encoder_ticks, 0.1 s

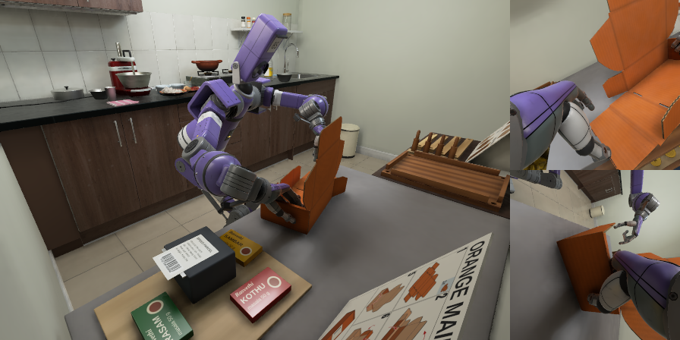R joints 83 63 -16 49 109 -95 -133, 561 -501 801, 63 14 -76, -14 99 6, 4, tips 16 41 122, 20 60 125, 3 58 125, -13 57 122. L joints 120 19 -82 106 45 -68 73, 555 -119 832, 8 -25 -96, -91 37 -17, 49, tips 15 -3 124, 15 -91 125, 6 -44 75, -10 -40 66. Torso joints 235. Base. Camera 742 -1090 1238, -41 81 -43, 89 45 0
2994,2763,1867,2607,3293,969,538,4,16,41,122,20,60,125,3,58,125,-13,57,122,3417,2262,1110,3253,2565,1278,2878,49,15,-3,124,15,-91,125,6,-44,75,-10,-40,66,235,0,0,2048

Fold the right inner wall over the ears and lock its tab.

2991,2765,1870,2612,3295,971,541,0,16,60,114,20,47,121,4,51,122,-12,53,120,3417,2262,1110,3253,2565,1278,2878,49,15,-3,124,15,-91,125,6,-44,74,-10,-40,66,235,0,0,2048
